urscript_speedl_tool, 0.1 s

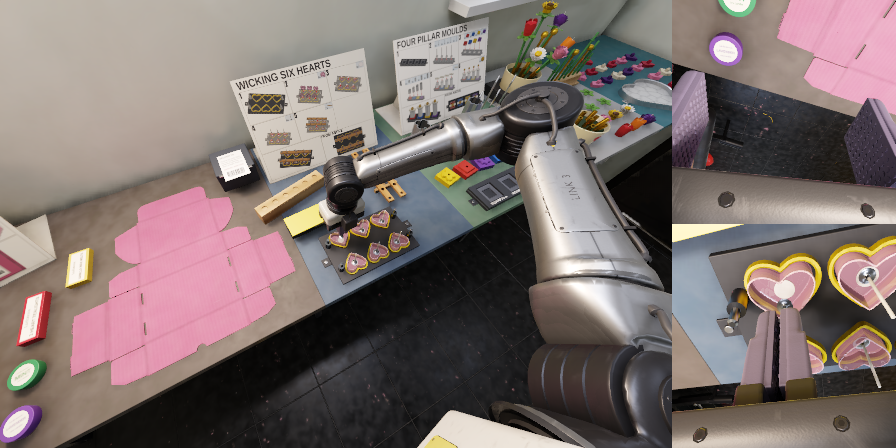R 13 537 328, 0 100 0, 89 0 46, 1. L -603 355 49, 0 100 0, 79 0 61, 94. Camera 1398, 0 85 53, 100 0 0

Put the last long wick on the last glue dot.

speedl(in_tool([0.009, 0.005, 0.040, 0.00, 0.00, 0.00]), a=5) # right
rq_move(248) # right
speedl(in_tool([0.000, 0.000, 0.000, 0.00, 0.00, 0.00]), a=5) # left
rq_move(0) # left
